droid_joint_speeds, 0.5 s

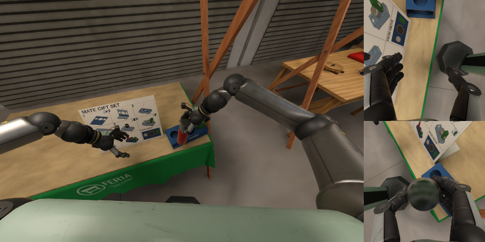R joints 66 34 -66 107 -74 -7 160, 499 1 243, 5 53 -85, 100 -9 0, 51, tips 0 -36 145, 23 23 146, 0 33 147, -23 30 146. L joints 41 88 -61 125 -50 1 150, 405 312 179, 21 -42 -89, -89 -45 0, 92, tips 0 56 145, 23 -54 147, 0 -54 147, -23 -54 147. Torso joints 805. Base. Head 2 52. Camera 130 5 760, 61 2 -79, 3 -100 0

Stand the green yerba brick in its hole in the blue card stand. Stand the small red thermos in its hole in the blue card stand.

[0.26, -0.49, -0.22, -0.69, -0.01, 0.03, -0.12, 0.71, 0.000, 0.000, 0.000, 0.000, 0.000, 0.000, 0.000, 0.000, 0.000, 0.000, 0.000, 0.000, -0.09, 0.33, -0.11, 0.03, 0.25, 0.11, -0.09, 0.27, 0.000, 0.000, 0.000, 0.000, 0.000, 0.000, 0.000, 0.000, 0.000, 0.000, 0.000, 0.000, -0.002, 0.000, 0.000, 0.000, 0.00, 0.00]
